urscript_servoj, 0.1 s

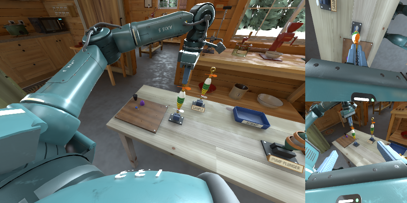R joints 1 54 61 130 -54 88 -15, 288 -308 363, 54 79 -28, 83 -56 3, 110. L joints 106 23 -87 77 -78 102 -33, 512 97 253, 0 0 -100, -100 -1 0, 4. Torso joints 350. Base. Head 28 41. Camera 103 39 474, 66 35 -66, 47 -88 0
servoj([0.0157, 0.9374, 1.0681, 2.2682, -0.9468, 1.5446, -0.2602]) # right
rq_move(0) # right
servoj([1.8458, 0.3932, -1.5149, 1.3423, -1.3579, 1.7805, -0.5781]) # left
rq_move(246) # left
set_torso([0.350])
set_base([0.000, 0.000, 0.0000])
set_head([0.4884, 0.7215])

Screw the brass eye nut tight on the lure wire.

servoj([0.0159, 0.9384, 1.0673, 2.2678, -0.9469, 1.5439, -0.2601]) # right
servoj([1.8439, 0.3939, -1.5146, 1.3439, -1.3594, 1.7795, -0.5949]) # left
rq_move(176) # left
set_head([0.4860, 0.7208])
